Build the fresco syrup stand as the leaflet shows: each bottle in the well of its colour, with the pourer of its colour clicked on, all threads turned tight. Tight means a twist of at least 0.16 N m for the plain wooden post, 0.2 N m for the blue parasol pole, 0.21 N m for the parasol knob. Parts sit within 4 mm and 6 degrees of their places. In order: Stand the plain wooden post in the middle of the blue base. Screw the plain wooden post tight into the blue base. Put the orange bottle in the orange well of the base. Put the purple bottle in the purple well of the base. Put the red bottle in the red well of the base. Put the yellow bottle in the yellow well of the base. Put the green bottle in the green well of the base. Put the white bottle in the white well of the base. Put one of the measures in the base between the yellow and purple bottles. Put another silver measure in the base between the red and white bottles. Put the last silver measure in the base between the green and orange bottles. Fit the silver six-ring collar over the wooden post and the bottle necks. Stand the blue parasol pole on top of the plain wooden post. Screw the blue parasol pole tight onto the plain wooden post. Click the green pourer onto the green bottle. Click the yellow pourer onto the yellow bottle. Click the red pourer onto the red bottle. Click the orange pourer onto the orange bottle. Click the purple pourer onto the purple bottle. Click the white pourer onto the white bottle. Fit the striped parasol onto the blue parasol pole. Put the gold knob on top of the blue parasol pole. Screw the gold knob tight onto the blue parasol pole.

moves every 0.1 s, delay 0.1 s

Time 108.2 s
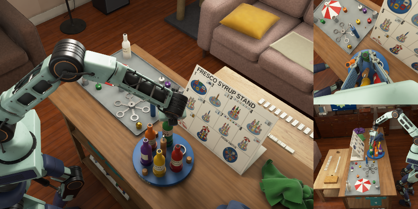C549 R508741448494587549599500513020e437634413

R499506498
R500507499
R500507500
R500507500e502503504
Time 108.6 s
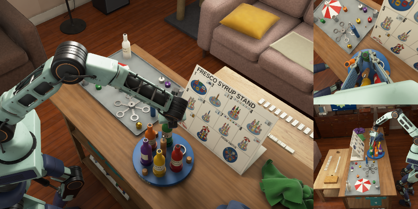C549 R507744448493586550599501513020e439635412

R500509500
R500511500
R500509500
R500505500
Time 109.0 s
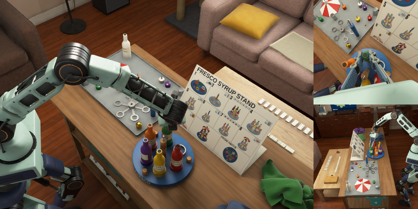C549 R507749447493586550599501513020e440637413

R500503500
hold
hold
R500502500500500500518
hold
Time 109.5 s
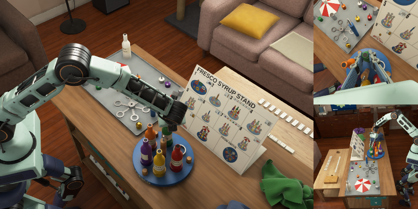C549 R507749448493586550599501513020e441638413

hold
hold
hold
hold
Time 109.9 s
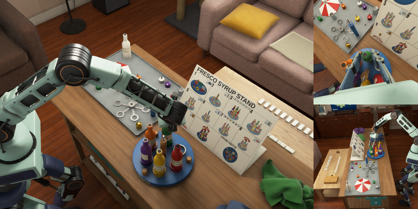C549 R507750448493586550599501513039e441638413

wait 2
R500488500
R499477502
R494472514500502500500
R488475529500503500500
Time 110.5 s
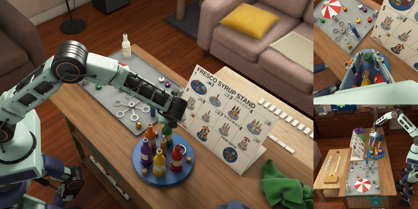C549 R506742450494586550599501512039e437633414

R482482543500504500500
R479490549501506500500
R479495551501506500500e481487521
R479497550501506500500e482490522
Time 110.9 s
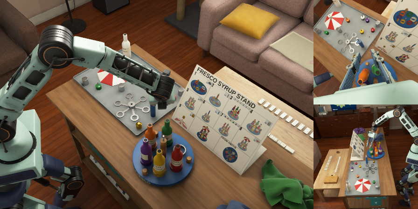C549 R499736467497586551600500505039e430627419

R478498551501506500500
R478499550501505500500
R479499551501505500500
R478500552501506500500
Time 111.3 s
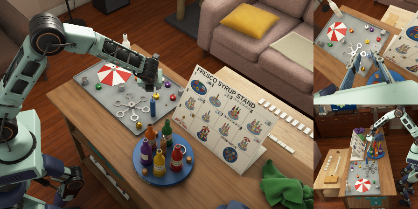C549 R488736492502585552600500495039e421623430

R479499550501506500500
R478499551501506500500
R478500551501506500500
R478500551501505500500e485502526
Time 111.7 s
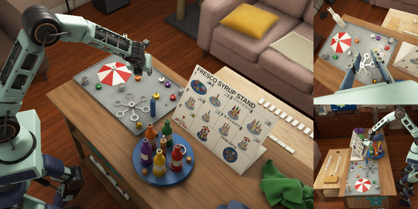C549 R479736512506585552599500487039e416622436

R479499550501505500500
R478499551501506500500
R479500550501506499500
R479499551501506499500
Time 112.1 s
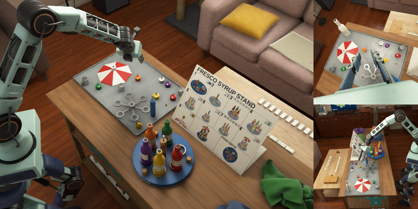C549 R469736534511584553598501479039e410624448

R479500551501506500500
R478500551501506500500
R479501550501506499500e474518534
R479501552501506499500e472522535
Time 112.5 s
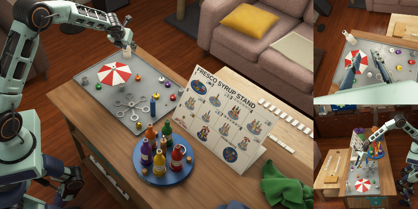C549 R460736556516584552595500470039e401629461

R479502552501505499500e475526533
R480503550501505500500e477530532
R483505546501505500500
R486507542502505499500
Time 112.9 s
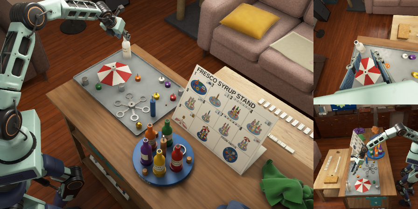C549 R451737578520584551593500462039e390641476

R492509530
R496508520501502500500
R500505510
hold
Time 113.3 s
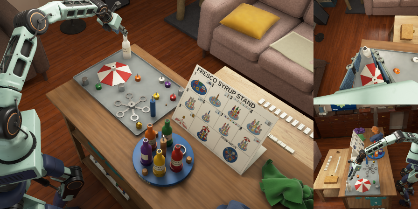C549 R447740591523583550591500458039e386653485

hold
hold
hold
R504511507
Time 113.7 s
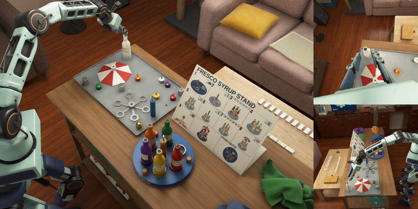C549 R447740591523583551591500458039e386654485

R508522513
R508526515
R506521514
R505515510
